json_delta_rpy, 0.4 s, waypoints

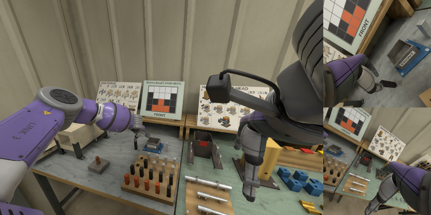R 408 -17 1103, 0 0 -100, 100 0 0, 96, tips 15 -12 123, 21 106 124, 4 106 125, -13 107 122. L 626 476 851, -6 41 -91, -97 -24 -4, 12, tips 15 -27 124, 15 -66 126, 7 -43 74, -10 -40 66. Base. Camera 187 46 1280, 82 46 -34, 49 -87 0

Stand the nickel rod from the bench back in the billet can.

{"right": {"position": {"x": 0.1, "y": -0.2, "z": 0.2}}, "left": {"position": {"x": 59.9, "y": -137.1, "z": 10.1}, "rotation": {"roll": -15.3, "pitch": -4.0, "yaw": 2.6}, "grip": 0.12, "thumb": {"thumb_x": 0.1, "thumb_y": 0.3, "thumb_z": 0.0}, "index": {"index_x": 0.0, "index_y": -0.4, "index_z": -0.8}, "middle": {"middle_x": -0.1, "middle_y": -0.1, "middle_z": 0.2}, "ring": {"ring_x": 0.0, "ring_y": 0.0, "ring_z": -0.3}}}
